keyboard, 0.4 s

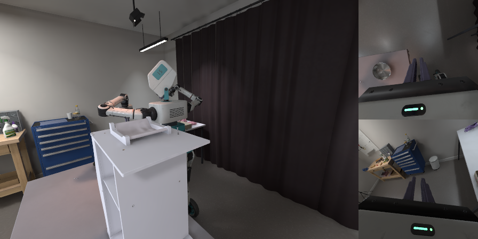R -237 134 1910, -82 47 33, 56 55 61, 18. L -544 329 1497, -7 95 29, 79 -13 60, 11. Base. Camera 703, -1 22 98, 100 3 0

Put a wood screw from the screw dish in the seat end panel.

L> a46 f75 s73 k4 q22 l11
